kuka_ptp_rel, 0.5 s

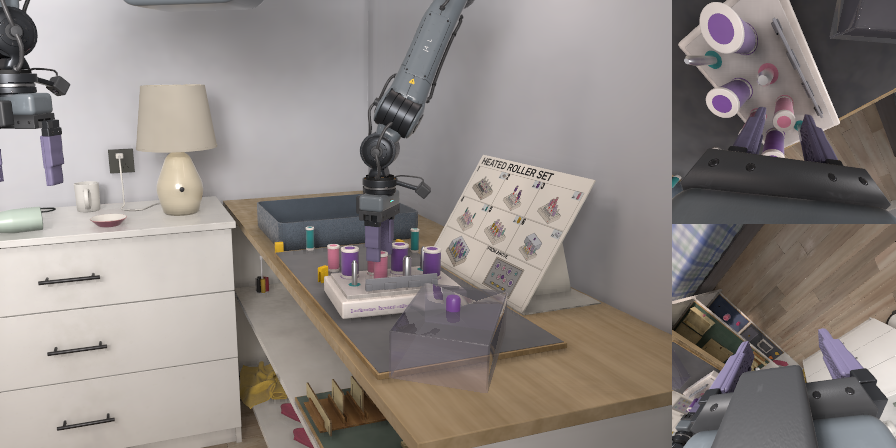R joints 77 10 -98 66 -75 -8 146, 531 -57 332, 0 0 -100, 0 -100 0, 94. L joints -8 74 -64 102 -20 -27 -13, 129 429 122, 0 0 -100, 96 -26 0, 50. Torso joints 713. Base. Camera 1366 611 484, -95 -21 -24, -21 98 -1

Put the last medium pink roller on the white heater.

R: PTP_REL {A1 0.02, A2 0.14, A3 0.00, A4 0.18, A5 -0.06, A6 -0.03, A7 0.04}
L: PTP_REL {A1 -6.55, A2 4.32, A3 -5.71, A4 13.55, A5 12.66, A6 -9.53, A7 -18.20}
L: GRIP(49.6)
